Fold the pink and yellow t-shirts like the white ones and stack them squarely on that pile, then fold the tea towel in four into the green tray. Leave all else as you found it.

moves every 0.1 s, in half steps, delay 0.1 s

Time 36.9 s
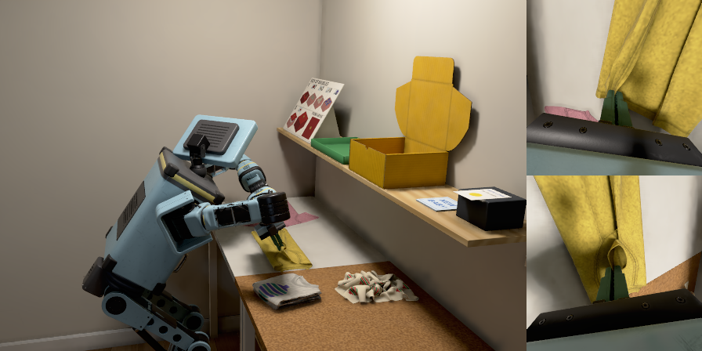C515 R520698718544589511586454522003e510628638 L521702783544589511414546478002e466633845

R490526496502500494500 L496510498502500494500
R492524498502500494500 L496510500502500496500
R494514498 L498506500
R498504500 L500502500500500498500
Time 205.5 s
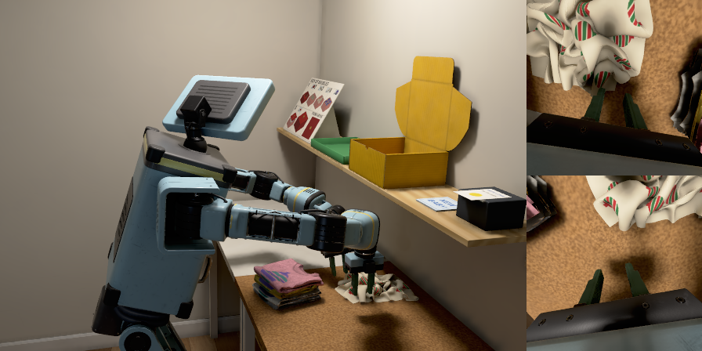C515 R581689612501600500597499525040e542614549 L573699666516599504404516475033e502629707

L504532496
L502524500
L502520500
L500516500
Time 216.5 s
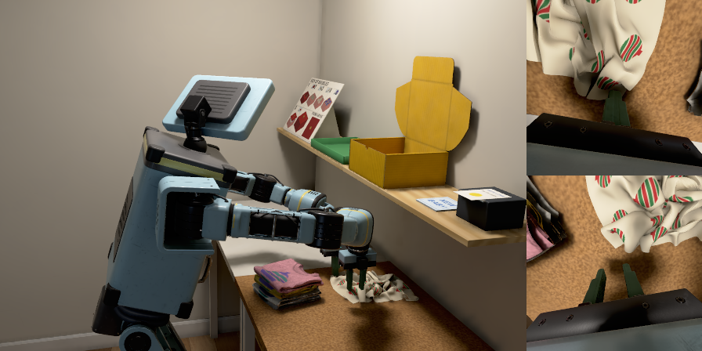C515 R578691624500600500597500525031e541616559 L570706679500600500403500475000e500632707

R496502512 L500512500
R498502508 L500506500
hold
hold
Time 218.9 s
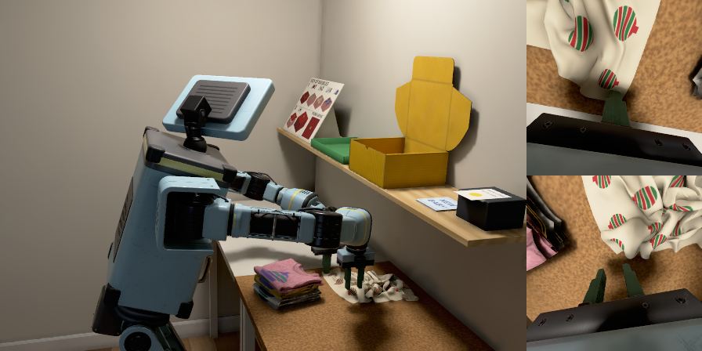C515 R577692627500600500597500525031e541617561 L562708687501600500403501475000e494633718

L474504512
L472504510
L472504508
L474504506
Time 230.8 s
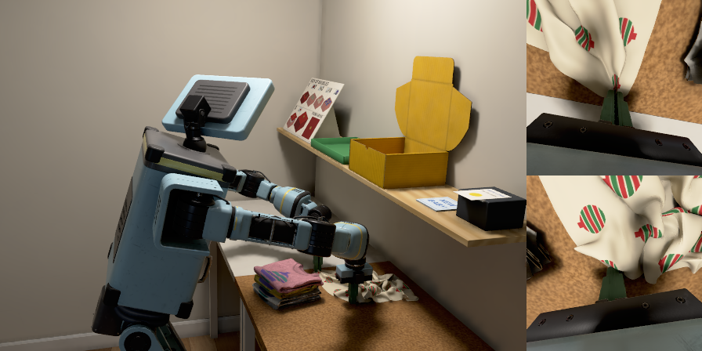C515 R577707631500600500597500525000e538626569 L555707690500600500403500475003e489633726

R492506484 L502490494
R492506480 L502490494
R494504480 L502492492
R494504478 L502494492
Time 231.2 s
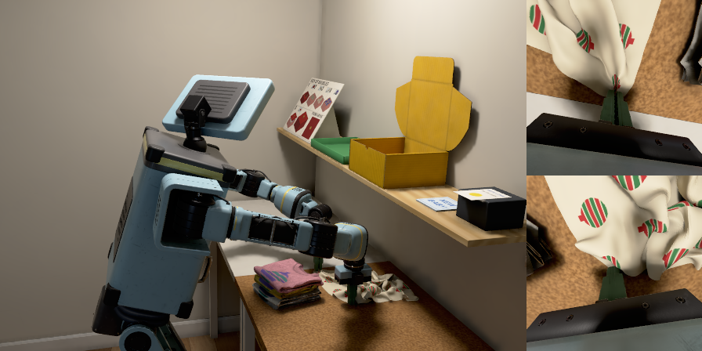C515 R576707629500600501597500525000e539626566 L555706689500600500403500475003e489632725

R492504478 L504496490
R492504476 L504498490e508494494
R492504476 L504500488e508494494
R494504474 L504500488
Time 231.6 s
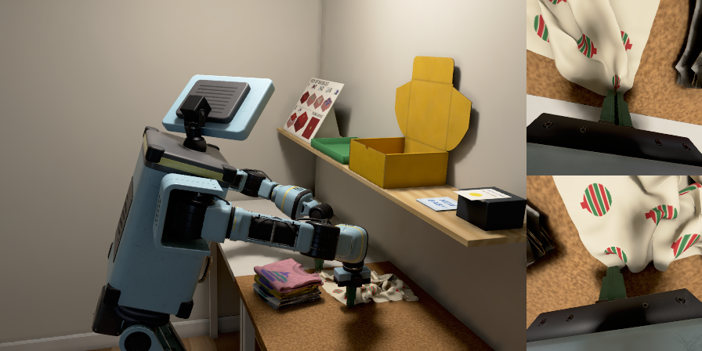C515 R575707625500600500597500525000e540625561 L556705687500600500403500475003e490631724

R494504476 L504500488
R494504474 L504498488
R492504476 L504498488
R492504476 L506500488
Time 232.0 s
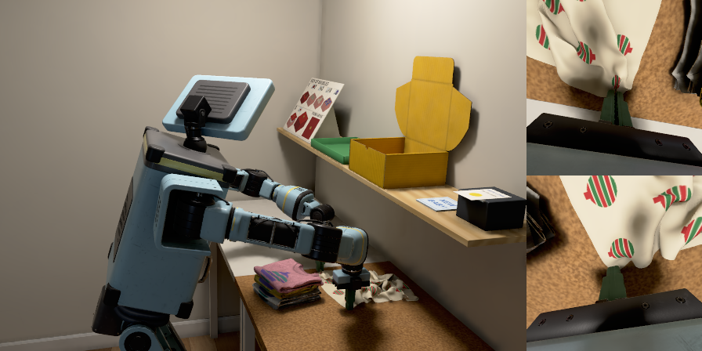C515 R573707620500600500597500525000e540624556 L556704685500600500403500475003e492631723

R492504476 L506500488
R494504478 L504500488
R494504480 L504500488
R494504480 L504500490
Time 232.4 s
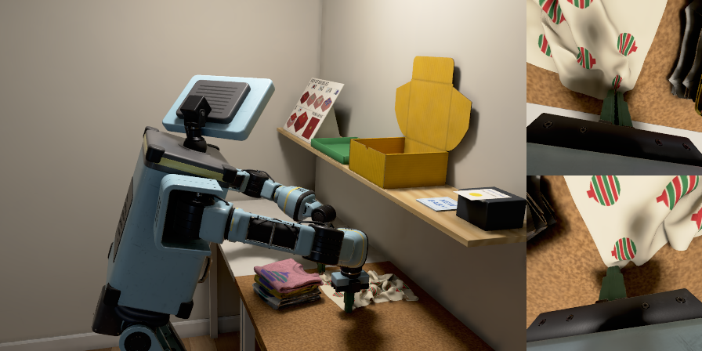C515 R572707616500600500597500525000e540624551 L557704682500600500403500475003e493631721

R496504482 L502502492
hold
L500500498
hold
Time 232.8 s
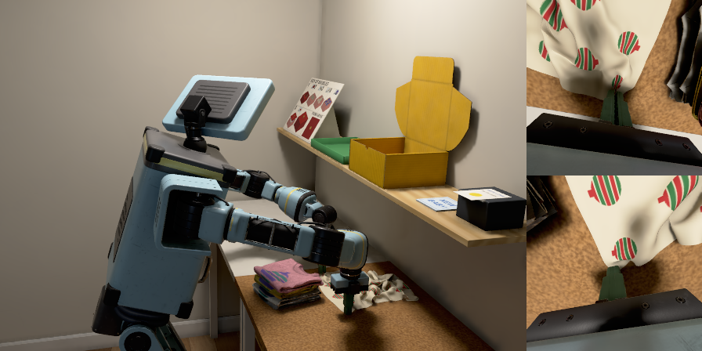C515 R571707613500600500597500525000e540623548 L558704680500600500403500475003e494632720

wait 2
R498498496
R498490496500500500510e502486498
R500482498500500500508e504482498
R502478500500500500519
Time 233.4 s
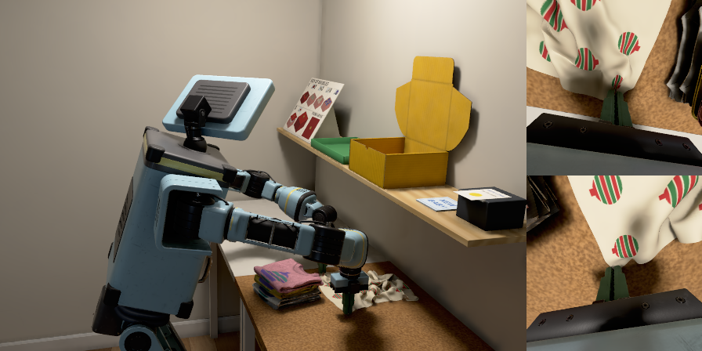C515 R571706613500600500597500525008e540622548 L558704680500600500403500475003e494632720

R506480504
R512476508500500500527
R514480508
R512486508 L500502500
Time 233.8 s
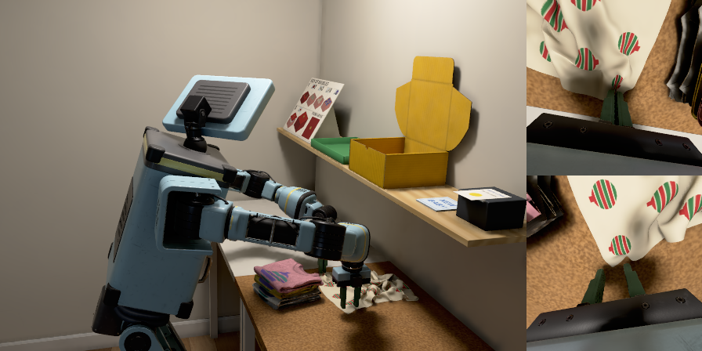C515 R572701614500600500597500525034e541619548 L558704680500600500403500475003e494632720

R508492504
hold
R500500500
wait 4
R498502500
hold
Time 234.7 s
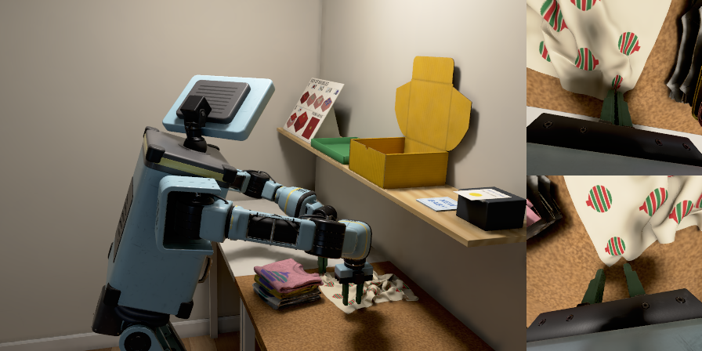C515 R574699615500600500597500525034e541619549 L558704680500600500403500475003e494632720

R500502500
hold
hold
R500504508
R498508516
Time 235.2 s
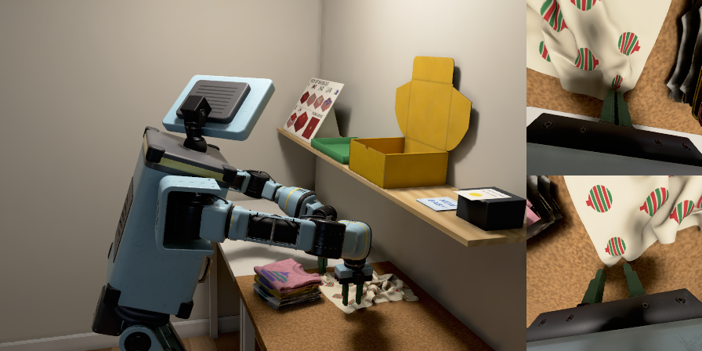C515 R574700615500600500597500525034e541619549 L558704680500600500403500475003e494632720

R498512520
R498514518
R500516512
R500518504
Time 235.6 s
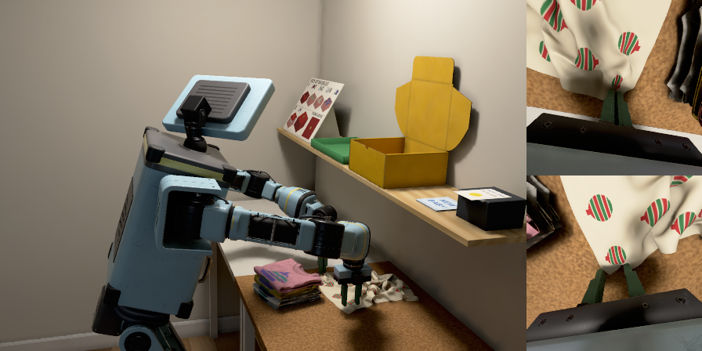C515 R574702618500600500597500525034e541621553 L558704680500600500403500475003e494632720

R500520500
R500520500
R500516500
R500514500
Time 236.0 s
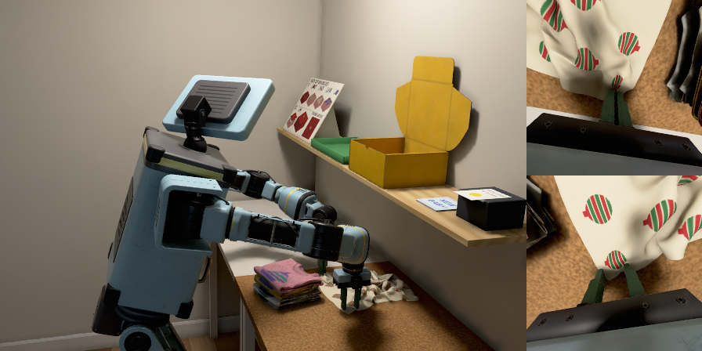C515 R574706619500600500597500525034e541623555 L558704680500600500403500475003e494632720

hold
hold
hold
hold
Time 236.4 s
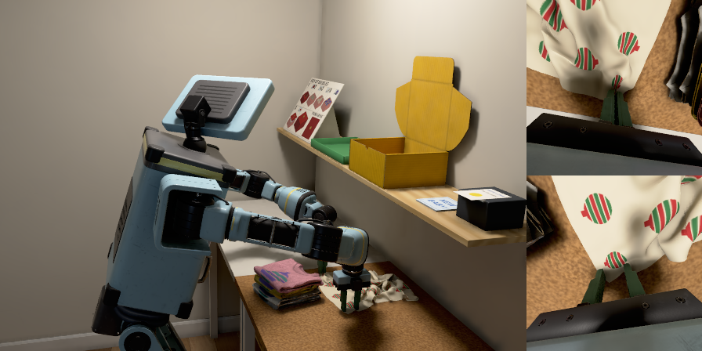C515 R574707619500600500597500525034e540624555 L558704680500600500403500475003e494632720

R500506500500500500496
hold
hold
hold
R498506500500500502496
